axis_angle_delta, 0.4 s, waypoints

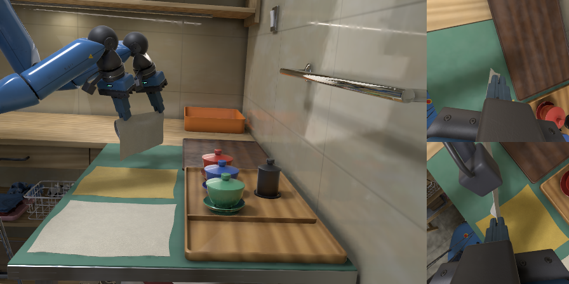R 511 25 972, 25 35 -90, 81 -59 0, 2. L 622 179 971, 36 27 -89, 80 -58 15, 2. Base. Camera 508 -1142 1159, 22 95 -22, 98 -21 6

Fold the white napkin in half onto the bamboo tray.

right position: -1.0 -2.9 0.1; rotation: 0.02 0.00 -1.00 7.0; gripper: 0.0
left position: 0.8 -4.3 0.1; rotation: -0.18 -0.28 -0.94 7.7; gripper: 0.0
base: 0.0 0.0 0.0
